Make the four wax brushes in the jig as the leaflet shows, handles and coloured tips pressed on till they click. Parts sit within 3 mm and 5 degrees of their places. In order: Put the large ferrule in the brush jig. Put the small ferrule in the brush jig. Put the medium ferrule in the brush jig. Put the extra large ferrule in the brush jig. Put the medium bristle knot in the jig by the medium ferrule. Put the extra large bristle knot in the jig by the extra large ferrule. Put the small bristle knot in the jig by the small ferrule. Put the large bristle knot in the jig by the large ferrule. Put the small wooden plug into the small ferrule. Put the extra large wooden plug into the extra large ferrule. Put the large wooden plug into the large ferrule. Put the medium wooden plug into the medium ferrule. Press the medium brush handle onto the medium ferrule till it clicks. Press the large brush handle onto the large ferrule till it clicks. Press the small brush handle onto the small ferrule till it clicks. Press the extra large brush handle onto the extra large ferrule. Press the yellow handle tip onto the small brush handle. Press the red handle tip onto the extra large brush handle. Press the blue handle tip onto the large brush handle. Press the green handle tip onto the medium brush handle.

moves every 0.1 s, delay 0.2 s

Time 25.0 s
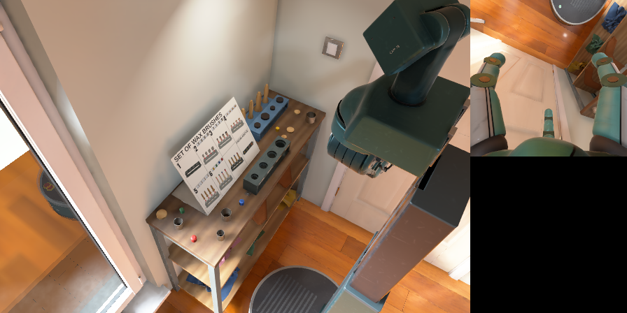C551 R666746454500600500421500562148t500416653i573542653m427542653e609714421

hold
R493501499500498500500t500506500i495497500m505497500
R483503498500495500500t500512500i490494500m510494500
R467507496499489500500t500511500i490494500m510494500
R451511494499484500500t500509500i491495500m509495500
R439514492499480500500t500506500i491495500m509495500
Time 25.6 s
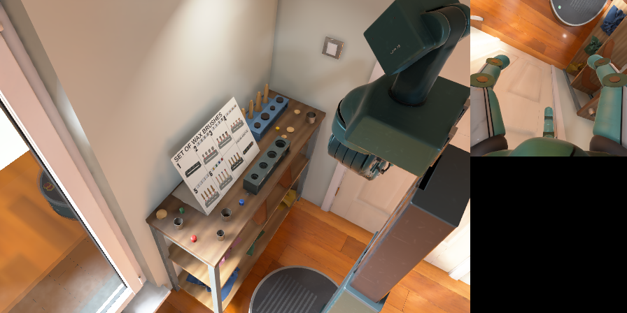C551 R659748453500600500417500556130t500427653i563537653m437537653e604718418

R432515492499478500500t500505500i491495500m509495500
R431515492499477500500t500505500i491495500m509495500
R431515492499477500500t500507500i491495500m509495500
R432515492499477501500t500508500i491495500m509495500
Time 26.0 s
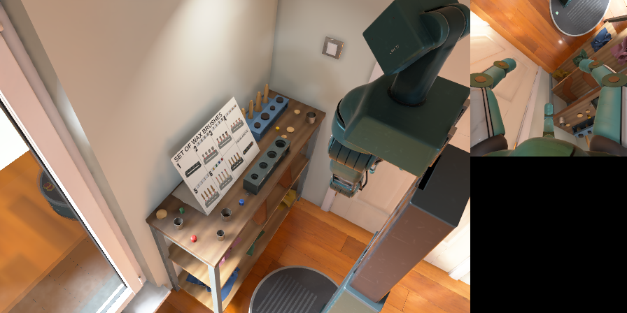C551 R633753450501600499404502529109t500434653i553531653m447531653e586729407

R432515492498477501500t500508500i490494500m510494500
R431515492498478502500t500508500i490494500m510494500
R430515492498478502500t500508500i490494500m510494500
R431516492498477502500t500508500i489494500m511494500
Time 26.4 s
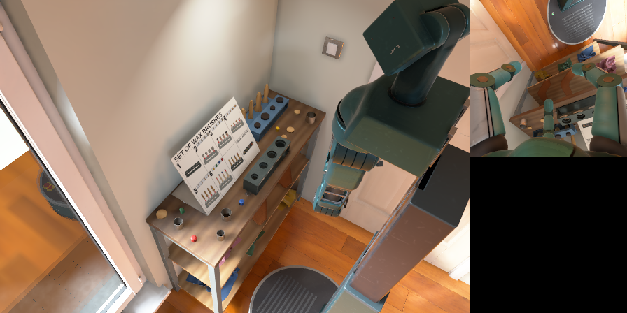C551 R605759447502600497400502497085t500444653i542524653m458524653e573734392

R431516492499477502500t500509500i495497500m505497500
R431516491499476502500t500512500i495497500m505497500
R431517490499476502500t500512500
R431518490499475502500t500504499i492496498m508496498
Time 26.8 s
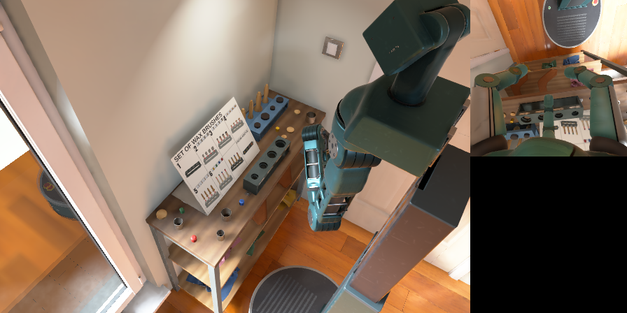C551 R577765443503600496407501464064t500456653i533519653m467519653e570735380

R432518489499474503500t500514496i479488492m521488492
R432519487499472503500t500503499i497498499m503498499
R432519486499471504500t500512498i491495497m509495497
R431519485500471504500t500497502i511506504m489506504
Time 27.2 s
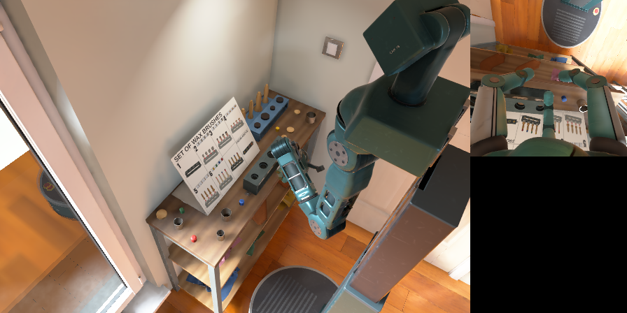C551 R549773439504600495426500433034t500468651i519511649m481511649e571735378

R432519484500471503500
R432520484501471503500
R432520484501470503500
R434521484500469503500t500499500
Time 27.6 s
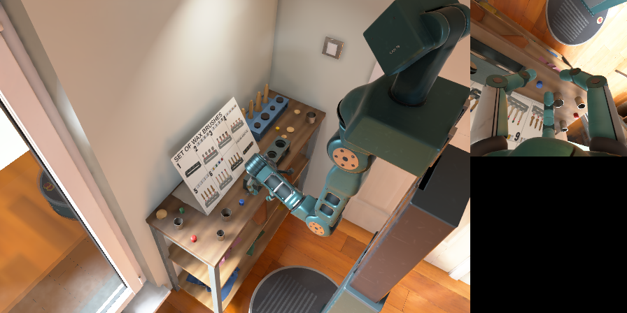C551 R526779433503600497455498411048t500467652i527516652m472516652e569735381

R438521484500468503500
R450519487501471503500
R465515491501476502500
R479512495500482502500
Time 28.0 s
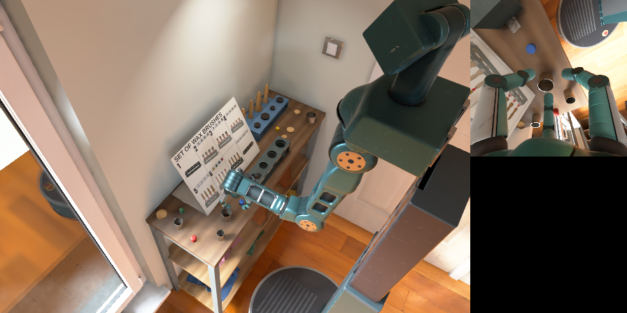C551 R498789426501600499502499400052t500465652i530517653m470517653e559734385

R488509498500486502500
R495506499500489501500
R498505499500492501500
R499503500501495501500
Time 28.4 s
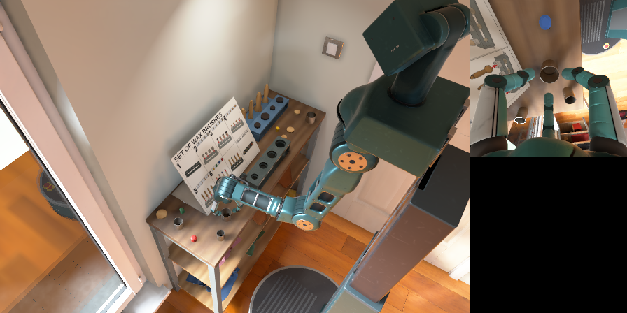C551 R492793425501600500524499403052t500465652i530517653m470517653e558734385

R499502500
R500500500500500500500
R500500500
hold
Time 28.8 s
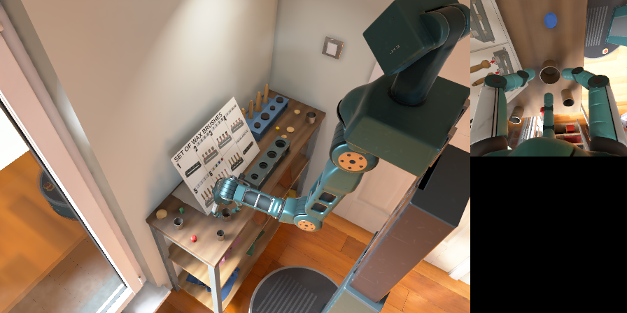C551 R492793425500600500528500404052t500465652i530517653m470517653e559734384

R500504500
R501510499
R502514498
R502516498
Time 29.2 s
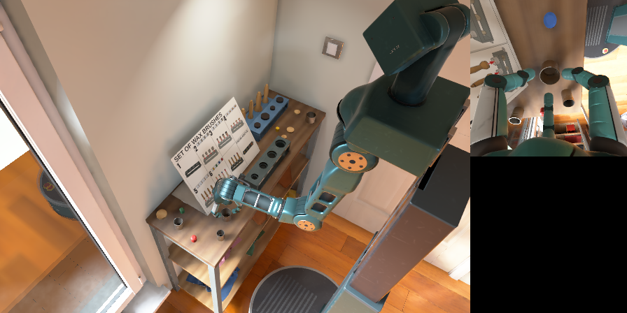C551 R492795425500600500528500404052t500465652i530517653m470517653e558734384

R500515500
R500512500
R500508500
hold
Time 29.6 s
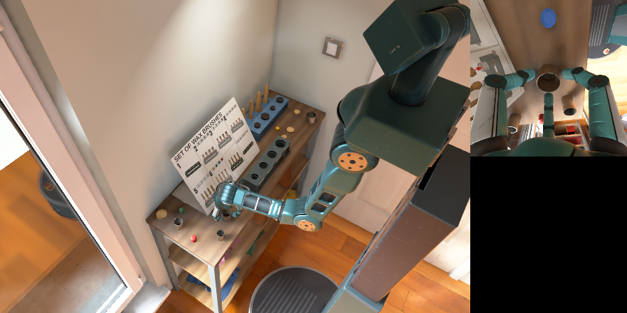C551 R492801424500600500528500404052t500465652i530517653m470517653e558734384

hold
Ri499500500m501500500
Rt500505500i495497500m505497500
hold
Rt500505500i495497500m505497500
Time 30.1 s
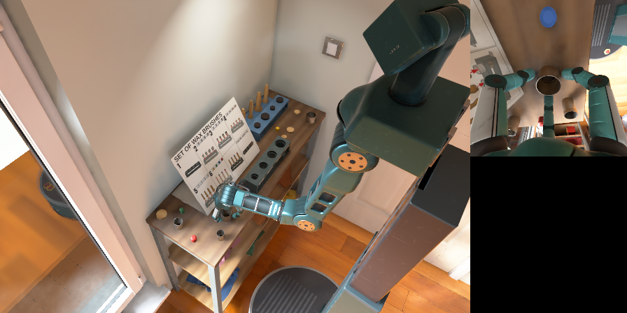C551 R492802424500600500528500404052t500465652i529517653m471517653e558734384

Rt500505500i495497500m505497500
Rt500505500i495497500m505497500
Rt500501500i499499500m501499500
Rt500510496i486492494m514492494
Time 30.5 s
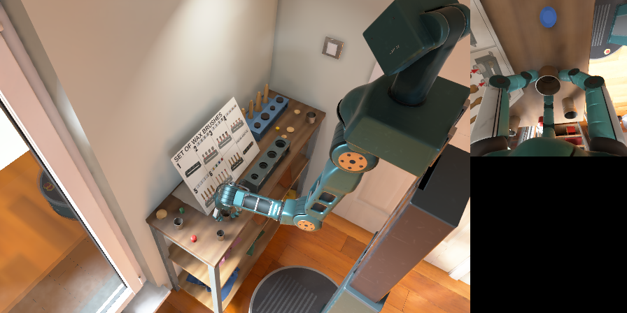C551 R492802424500600500528500404039t500472653i524514653m476514653e558734384

Rt500520491i475485485m525485485
Rt500526487i468481479m532482479
hold
R501494501500501500500m530483481
R502485503500503500500t500524488
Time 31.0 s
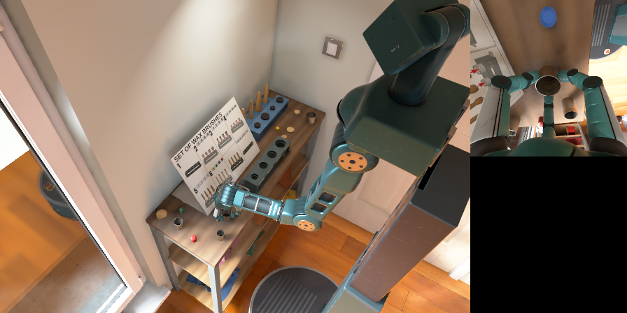C551 R492802424500600500528500404035t500474652i522513652m478513652e558734384

R508475512500506500500
R517468524500510500500
R525466536501512499500
R531468544501513499500
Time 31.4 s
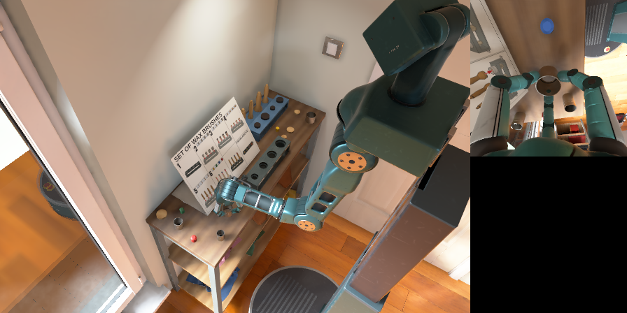C551 R496793429500600500520500402035t500474652i522513652m478513652e560734385

R534472549500512499500
R536476551500513499500
R537482553501513499500
R537487554501513500500
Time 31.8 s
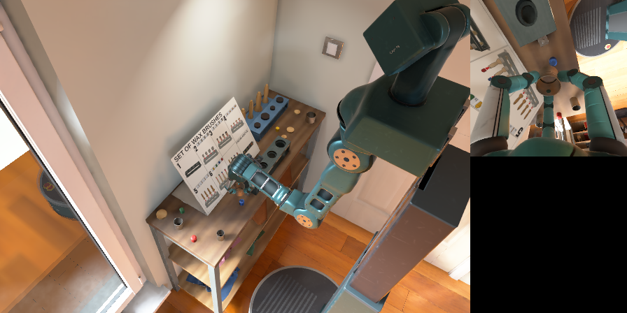C551 R507782445500600500504500400035t500474652i522513652m478513652e560734387

R538492555501513500500
R538495555500513500500
R538495555500513499500
R537494554500512499500
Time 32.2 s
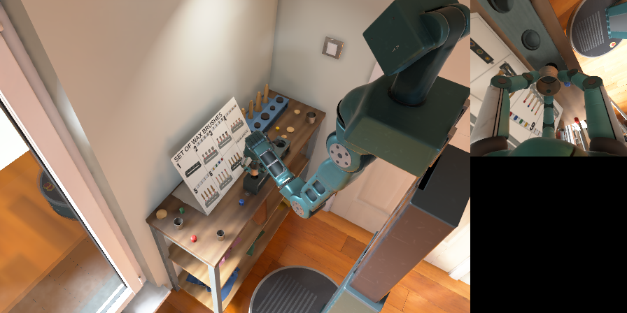C551 R525777470500600500483500401035t500474652i522513652m478513652e558732398

R533495548501511500500
R527497539501510500500
R519501527501509500500
R511505517501508499500
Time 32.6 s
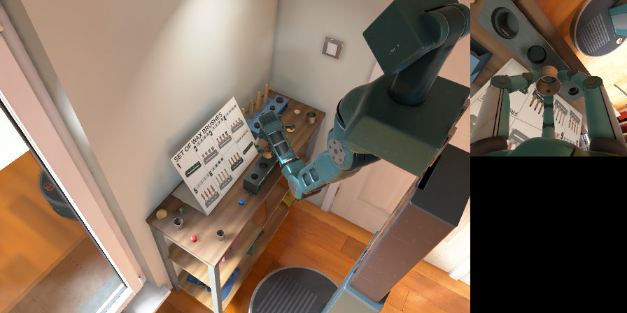C551 R538776488499600499469499405035t500474652i522513652m478513652e557729409

R505508508500506499500
R502507503
R500505501
R500503500501500500500
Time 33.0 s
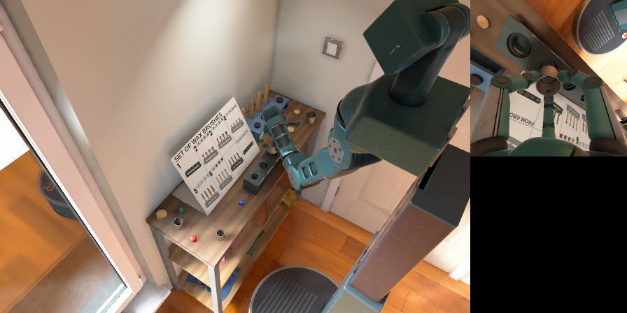C551 R542778494500600499460499408035t500474652i522513652m478513652e557726416

hold
hold
R500501500
R500506499
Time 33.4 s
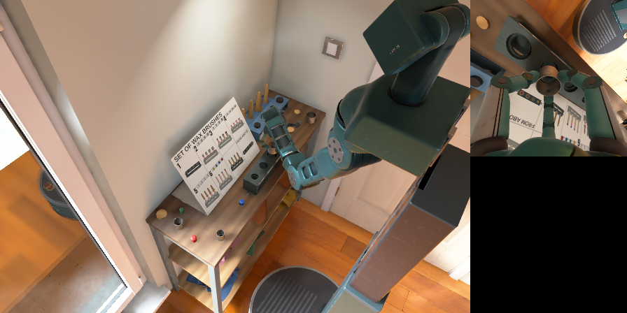C551 R542779494500600500460500408035t500474652i522513652m478513652e557726416

R500511498
R500513498
R500512499
R500510500
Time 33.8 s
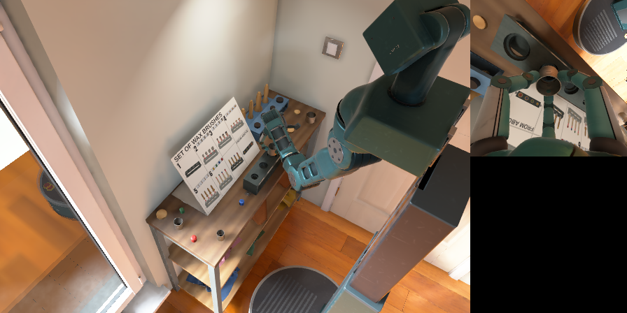C551 R542782494500600500460500408035t500474652i522513652m478513652e557726415

R500509500
R500509500
R500508500
R500505500
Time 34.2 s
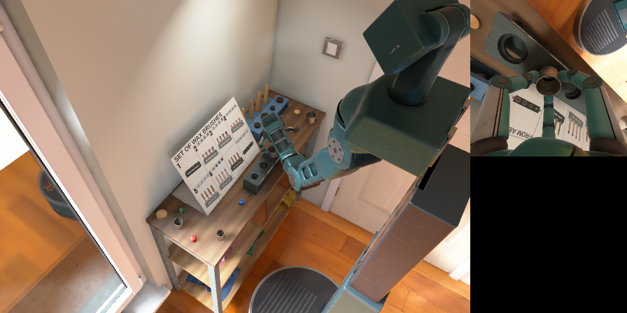C551 R542786494500600500460500408035t500474652i522513652m478513652e557727415

hold
hold
R500501500t500512495i483490492m517491492
R500500500t500501500i499500500m501500500
Rt500499500i501500500m499500500
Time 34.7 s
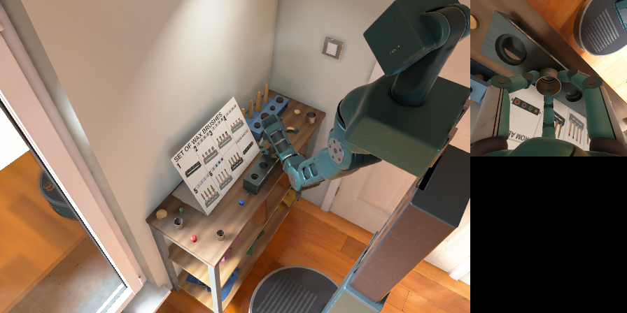C551 R542787494500600500460500408037t500473652i523513652m477513652e557726415

Rt500499500i501501500m499501500
Rt500498500i501501500m499501500
R500500499t500498500i502501500m498501500
R500499499t500494500i506503500m494503500
R499495500
R499487500
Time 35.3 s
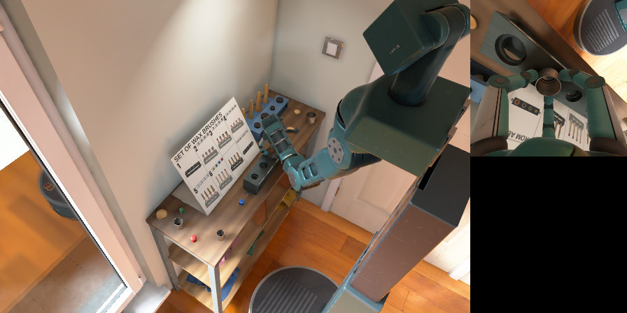C551 R542787494500600500460500408043t500470652i526515653m475515652e557727415

R498479498500499500500
R491477484500492500500
R482481469500485500500
R473491453500482500500
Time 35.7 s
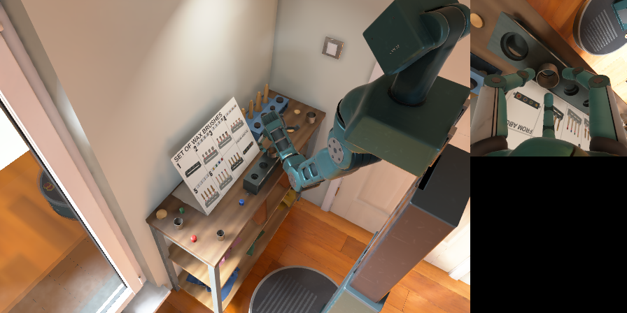C551 R541780492500600500463500407053t500465652i530518653m470517652e557727413

R468500444500482500500
R465507439499483500500
R464509439499483500500
R465510440499483500500
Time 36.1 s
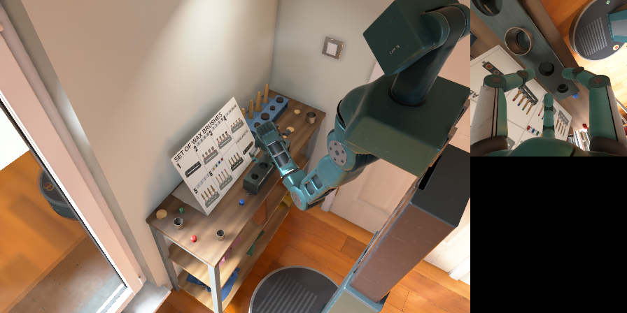C551 R530778474500600501485501401053t500465652i530518653m470517652e559732401

R465510440499482501500
R465510440499482501500
R464510440499482501500
R464510440499482500500
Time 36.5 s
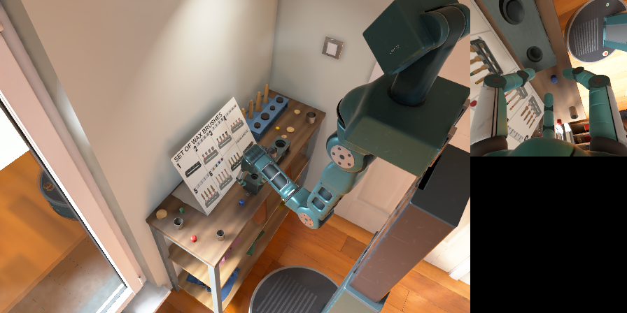C551 R514782446500600501513501401053t500465652i530518653m470517652e565735385

R464510440499483500500
R465510440499483500500
R465510440499484501500
R468511446499484501500
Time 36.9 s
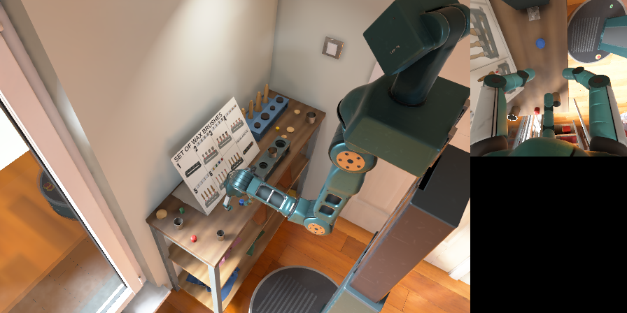C551 R501786425501600501533501406053t500465652i530518653m470517652e567735382

R473511455498485501500
R481512470498487501500
R489512483499490501500
R496508493
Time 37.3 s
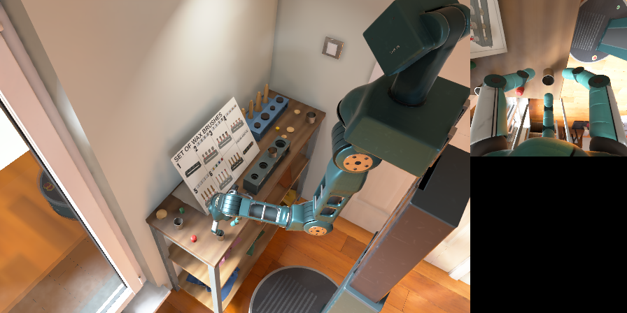C551 R488791403500600500555500417053t500465652i530518653m470517652e563735381

R499503498499498500500
hold
hold
R500506500
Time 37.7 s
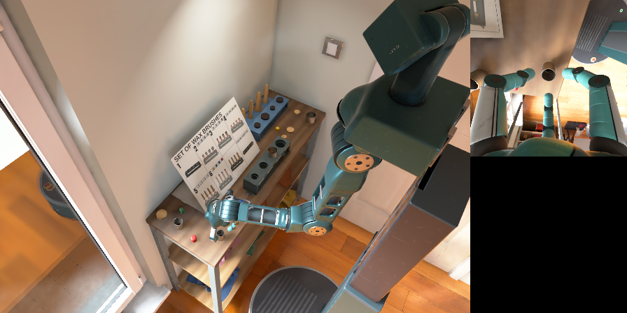C551 R487793402500600500559500419053t500465652i530518653m470517652e563735381

R500513500
R500518501
R500518501
R500515500
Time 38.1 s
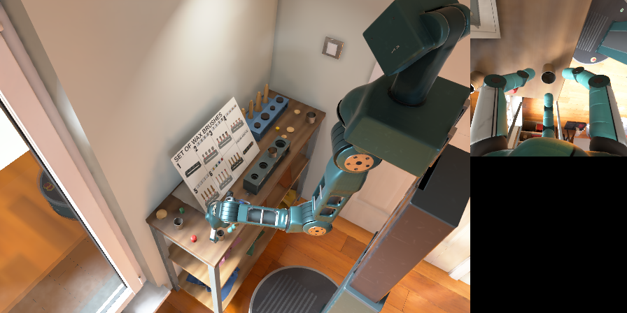C551 R487796402500600500559499419053t500465652i530518653m470517652e563735381

R500511499
hold
R500502500
hold
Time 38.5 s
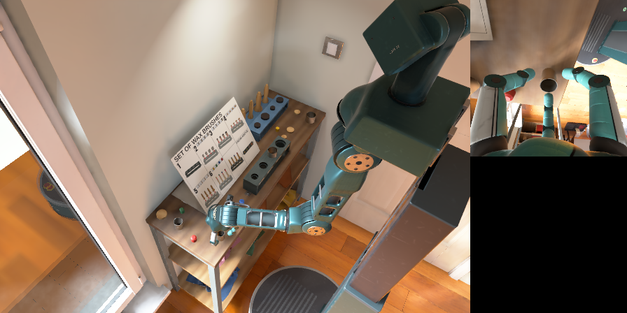C551 R487802402500600500559499419053t500465652i530518653m470517652e563735381

hold
Rt500502501i497498500m502499500
Rt500504501i495497500m504497500
Rt500505500
Rt500506500i495497500m504497500
Rt500506500i495497500m504497500
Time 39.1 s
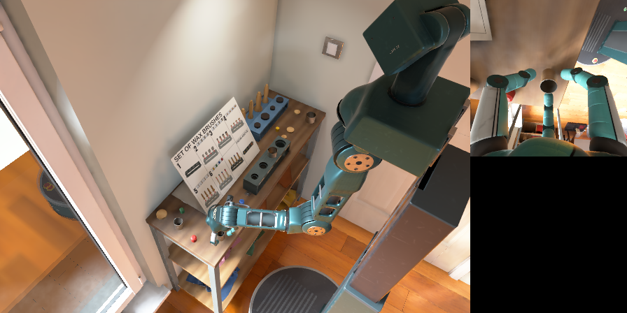C551 R487802402500600500559500419046t500469653i527515653m473516652e563735381

Rt500505500i495497500m504497500
Rt500506500i495497500m504497500
Rt500506500i495497500m504497500
Rt500506500i495497500m504497500
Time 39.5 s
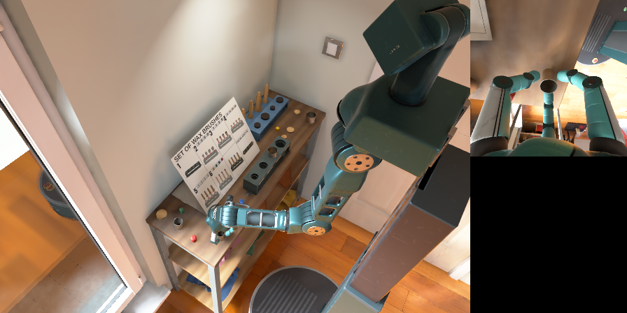C551 R487802402500600500559500419033t500476653i521512653m478513653e563735381

Rt500506500i495497500m504497500
Rt500505498i493496497m506497498
Rt500514493i482489489m518490490
Rt500523487i471483480m529484481
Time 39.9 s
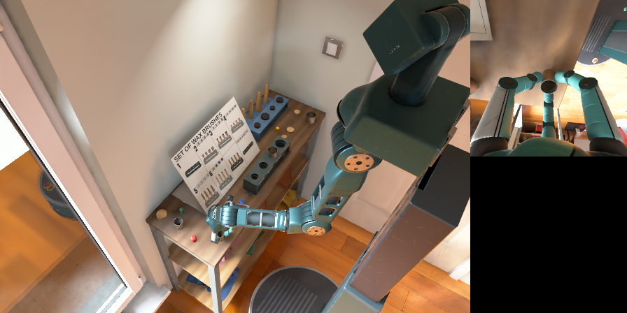C551 R487802402500600500559500419027t500480654i518511654m480512653e563735381

Rt500525485i469482477m531482478
R500498501t500524486
R501491502501503500500t500523487
R504483507501506500500
